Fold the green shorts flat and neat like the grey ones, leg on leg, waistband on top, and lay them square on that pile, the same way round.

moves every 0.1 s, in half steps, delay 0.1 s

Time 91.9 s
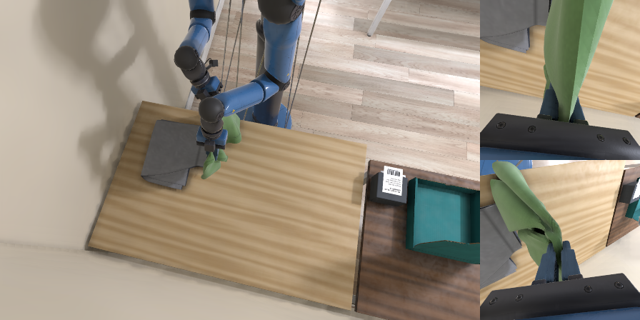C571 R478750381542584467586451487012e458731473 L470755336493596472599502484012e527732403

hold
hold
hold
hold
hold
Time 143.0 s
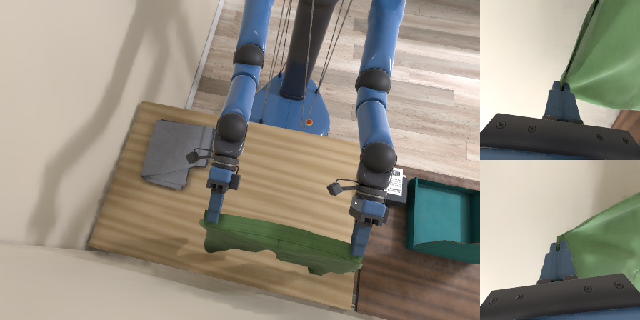C571 R479689270479535409508594534003e502699397 L565689251479534408508594534003e597701376

R501500502
L501498502
hold
hold
hold
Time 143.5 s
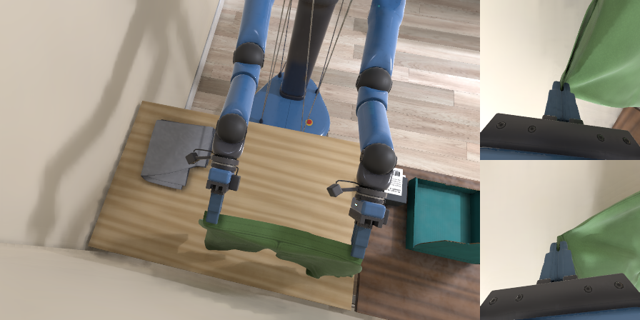C571 R479689270479535409508594534003e502698397 L565689250479534408508594533003e597700375

L501496504
R500496504
hold
R499498503498500501500
hold
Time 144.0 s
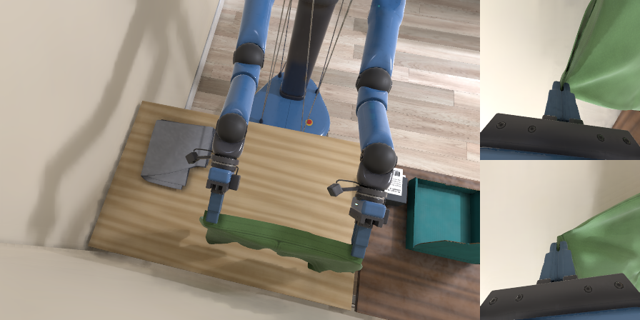C571 R479689270479535409508594534003e502698397 L565689250479534408508594533003e597700375

R501496502
hold
hold
hold
hold
